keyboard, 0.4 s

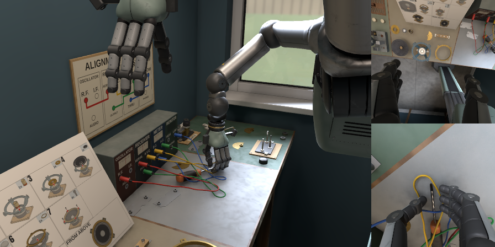R 108 603 1106, -2 100 -3, 59 -1 -81, 25, tips 0 -22 145, 23 21 147, 0 21 146, -23 20 146. L -63 128 556, 0 100 0, 36 0 93, 126, tips 0 76 145, 23 -74 147, 0 -74 147, -23 -74 147. Base. Camera 622, 0 37 93, 100 0 0

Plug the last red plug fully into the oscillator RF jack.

R> x5 thumb 0 5 0 index 0 -5 0 middle 0 -4 0 ring 0 -5 1
